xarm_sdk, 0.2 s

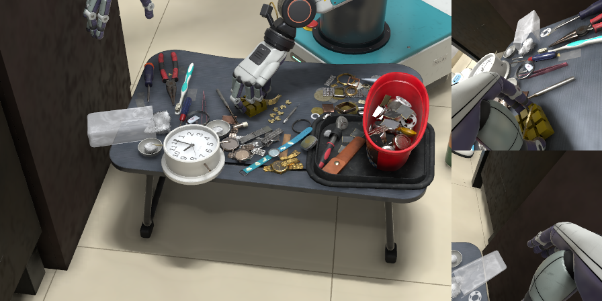R 624 3 232, 0 0 -100, 100 0 0, 93, tips 15 -10 122, 21 103 119, 4 105 123, -13 105 119, -28 101 98. L 418 133 21, 0 0 -100, -100 0 0, 43, tips 15 -18 122, 24 -76 123, 6 -76 123, -9 -31 78, -19 -32 70. Camera 1130 1099 984, -41 -61 -68, -81 58 -4
right.set_servo_cartesian([624.1, 2.7, 231.9, -179.9, 0.0, 90.0])
right.set_gripper_position(850)
right.move_thumb(14.8, -9.7, 122.0)
right.move_index(21.3, 103.4, 119.1)
right.move_middle(3.9, 105.1, 122.9)
right.move_ring(-12.6, 105.4, 119.5)
right.move_little(-28.4, 101.5, 98.4)
left.set_servo_cartesian([417.9, 133.0, 21.4, -179.8, -0.1, -89.8])
left.set_gripper_position(391)
left.move_thumb(15.4, -17.9, 122.4)
left.move_index(23.6, -75.8, 123.4)
left.move_middle(6.2, -75.8, 123.2)
left.move_ring(-8.7, -31.1, 78.2)
left.move_little(-18.5, -31.8, 70.4)

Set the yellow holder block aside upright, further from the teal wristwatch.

right.set_servo_cartesian([624.4, 2.4, 231.9, -179.9, 0.0, 90.1])
left.set_servo_cartesian([418.1, 132.9, 21.1, -179.8, -0.1, -89.8])
left.set_gripper_position(257)
left.move_thumb(15.9, -27.8, 119.8)
left.move_index(23.1, -74.5, 122.8)
left.move_middle(6.2, -68.9, 121.1)
left.move_ring(-8.7, -30.1, 74.2)
left.move_little(-17.0, -31.3, 66.9)
